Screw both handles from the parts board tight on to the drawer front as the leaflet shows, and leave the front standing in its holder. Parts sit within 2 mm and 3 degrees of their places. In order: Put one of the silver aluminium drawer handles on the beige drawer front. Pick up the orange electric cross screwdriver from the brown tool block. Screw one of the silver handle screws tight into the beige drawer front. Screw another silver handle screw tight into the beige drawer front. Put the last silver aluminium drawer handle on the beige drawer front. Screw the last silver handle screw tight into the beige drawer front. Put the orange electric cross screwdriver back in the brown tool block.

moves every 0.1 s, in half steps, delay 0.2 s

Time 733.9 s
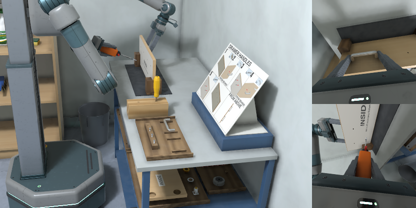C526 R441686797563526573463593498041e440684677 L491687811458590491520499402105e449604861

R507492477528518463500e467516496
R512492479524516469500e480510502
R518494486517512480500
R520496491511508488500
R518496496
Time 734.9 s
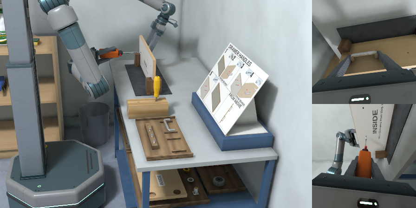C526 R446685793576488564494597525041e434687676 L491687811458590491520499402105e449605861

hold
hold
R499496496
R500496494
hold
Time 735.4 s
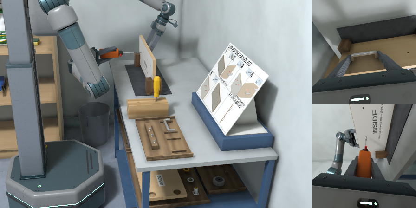C526 R446685793576488564494597525041e434687676 L491687811458590491520499402105e449604861

hold
hold
hold
hold
hold
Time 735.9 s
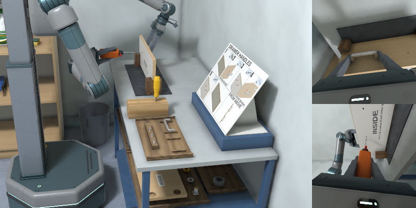C526 R446685793576488564494597525041e434687675 L491687811458590491520499402105e449604861

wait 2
R502498499501500497500
R506498500
R511498503501502496500
R514498504
R513500502
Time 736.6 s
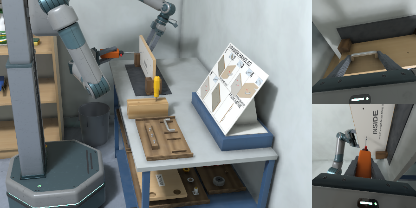C526 R447685793576487564495597525041e435687675 L491687811458590491520499402105e449604861

R511498501
hold
hold
hold
hold
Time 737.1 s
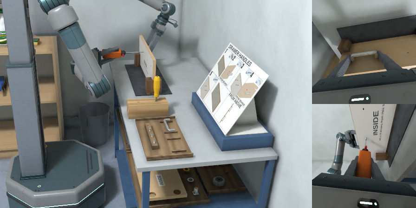C526 R449685794576486563496597525041e436686676 L491687811458590491520499402105e449604861

L499498498
L501496497
L503496497
hold
L499496496
L496498495
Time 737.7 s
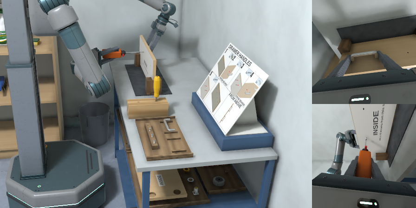C526 R449685794576486563496597525041e436686676 L491687811458590491520499402105e449605860

L494498496
L494498496
hold
hold
R502498499
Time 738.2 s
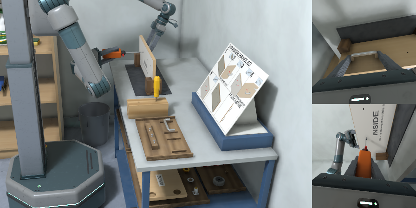C526 R449685794576486563496597525041e436686676 L491687810458590491520499402105e449605860

R506496500
R513496500
R515496501501498502500e519490500
R515496501
R515496499
R510496499 L495498497501502502500
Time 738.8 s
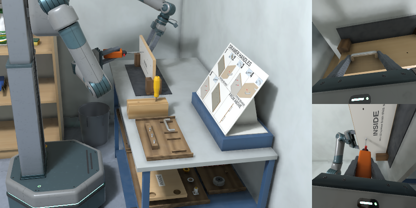C526 R452685794576487564496597525041e438685676 L491687810458590491520499402105e449605861

R508496499 L492498496501504502500
hold
L491498497499506503500
L491500497
hold
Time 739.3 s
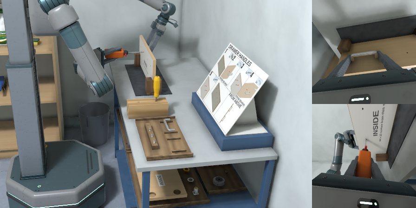C526 R453685795576487564495597525041e439685676 L491687810458590491520500402105e449604860

hold
hold
hold
hold
hold
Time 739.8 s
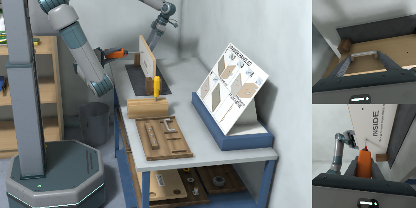C526 R453685795576487564495597525041e439685676 L491687810458590491519499402105e449605860

R508496499
hold
hold
hold
hold
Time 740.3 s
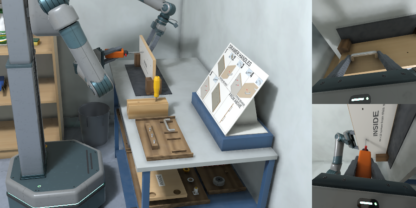C526 R453685795576487564495597525041e439685676 L491687810458590491519499402105e449605860

hold
hold
hold
hold
R508496499
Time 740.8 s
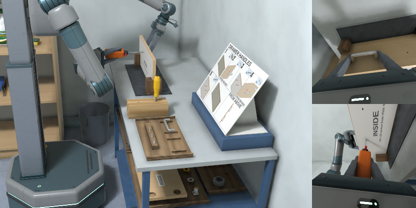C526 R453685795576487564495597525041e439685676 L491687810458590491519499402105e449605860

hold
hold
hold
hold
hold
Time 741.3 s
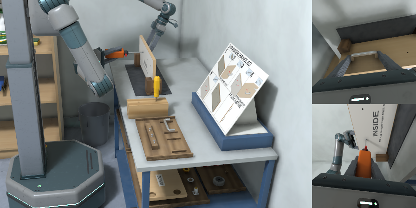C526 R453685795576487564495597525041e439685676 L491687810458590491519499402105e449605860

hold
hold
hold
R509496501
R511494501 L488498496
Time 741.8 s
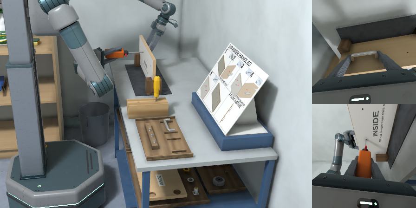C526 R453685795576487564495597525041e439685676 L491687810458590491519499402105e449605860

L488498496499506504500
R511494501
R513496500 L487500494
R513496500
L485500494
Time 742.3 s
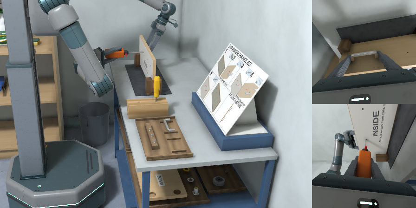C526 R453685795576487564495597525041e439685676 L491687811458590491519499402105e450605860

R513494502 L485500494
hold
hold
R515496499
hold
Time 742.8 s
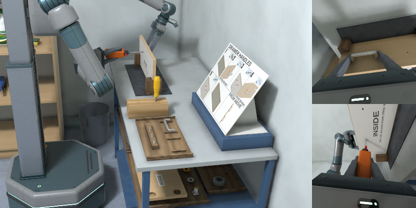C526 R454685795576487564495597525041e439685676 L491687811458590491519499402105e449605860

hold
R513496502
hold
R513494502
R515494501
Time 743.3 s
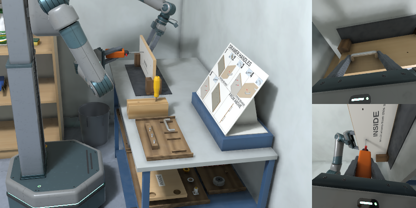C526 R454685795576487564495597525041e439685676 L491687811458590491519500402105e449605860

hold
L485500492499508504500
hold
R515494501
L484502495
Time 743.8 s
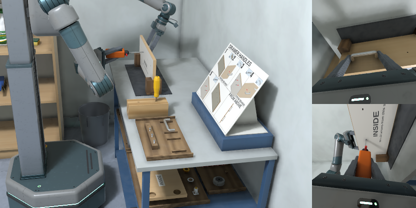C526 R454685795576488564495597525041e439685676 L491687811458590492519500402105e450604860

hold
hold
hold
R515494501
hold
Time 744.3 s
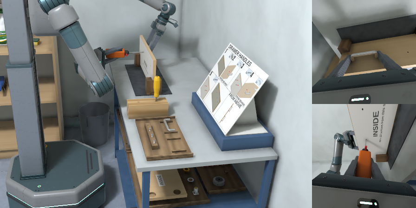C526 R454685795576488564495597525041e439685676 L491687811458590492519500402105e450604860

hold
R515494501
hold
hold
R515494501 L485502492497508505500
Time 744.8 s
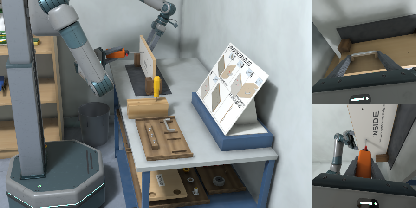C526 R454685795576488564495597525041e439685676 L491687811458590492519500402105e450604860

R518494503
R520494502 L483502493
L480502492497510505500
R522492503 L479502492
R524492503 L479502492498510507500
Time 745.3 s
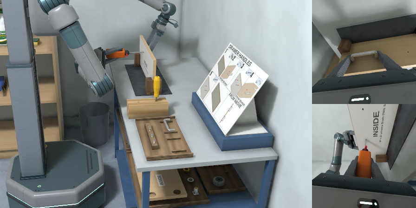C526 R454685795576488564495597524041e439685675 L491687811458590492518500402105e450605860

hold
R527492504 L479502492498510507500
hold
hold
hold
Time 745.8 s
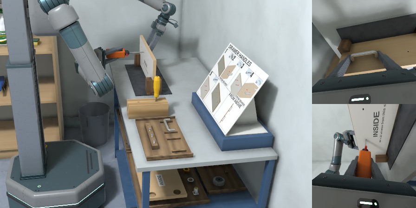C526 R455685795576488564495597523041e439684675 L491687811458590492517500402105e450605860

hold
L476502491
hold
hold
R522492503 L479502492
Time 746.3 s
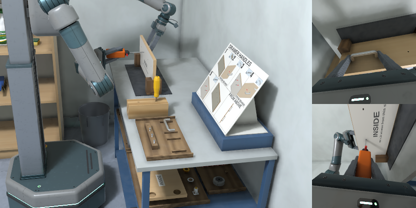C526 R455685795576488564495597523041e439685675 L491687811458590492517500402105e450605860

R520492502 L480502492498508507500
R515494501 L483500493497506505500
R508494499e510494505 L487500494499502504500
R497494499504500501500e506498504 L490498495499500503500
R486494496501500504500e501500502 L494498496498498501500e501496497
R475496495492498509500 L497498497500496500500
R465498495482496516500
